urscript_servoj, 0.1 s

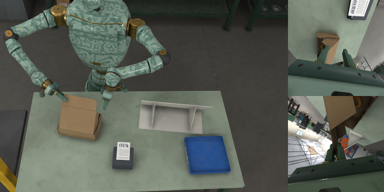R joints 90 53 -114 106 7 15 13, 493 -91 220, 32 88 -35, -76 1 -66, 10. L joints 108 43 -104 109 103 -78 -1, 517 158 271, 33 -15 -93, 94 -1 34, 44. Torso joints 370. Base. Camera 1418 434 1699, -58 -4 -81, -17 98 7
servoj([1.5657, 0.9190, -1.9916, 1.8534, 0.1263, 0.2626, 0.2312]) # right
rq_move(231) # right
servoj([1.8785, 0.7482, -1.8218, 1.9071, 1.7988, -1.3553, -0.0135]) # left
rq_move(153) # left
set_torso([0.370])
set_base([0.000, 0.000, 0.0000])

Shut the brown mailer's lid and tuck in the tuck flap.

servoj([1.5561, 0.9227, -1.9808, 1.8609, 0.1341, 0.2462, 0.2315]) # right
rq_move(255) # right
set_base([0.000, 0.000, -0.0001])
